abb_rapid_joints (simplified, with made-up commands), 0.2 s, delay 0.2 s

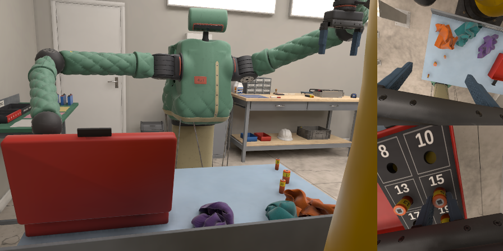R joints 100 75 -120 91 92 -69 16, 710 -676 85, 0 0 -100, -2 -100 0, 26. L joints 122 42 -103 91 113 -98 48, 806 235 553, 0 0 -100, 0 -100 0, 110. Torso joints 757. Base. Camera 1623 -450 504, -95 23 -22, 22 97 4
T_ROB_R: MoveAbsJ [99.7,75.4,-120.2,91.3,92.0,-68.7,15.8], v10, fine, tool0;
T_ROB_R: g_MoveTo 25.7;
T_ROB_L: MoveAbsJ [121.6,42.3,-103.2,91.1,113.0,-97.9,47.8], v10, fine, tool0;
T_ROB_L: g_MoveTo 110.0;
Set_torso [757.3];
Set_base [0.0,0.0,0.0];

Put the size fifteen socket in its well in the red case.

T_ROB_R: MoveAbsJ [99.6,75.4,-120.1,91.2,92.0,-68.7,15.7], v10, fine, tool0;
T_ROB_R: g_MoveTo 49.7;
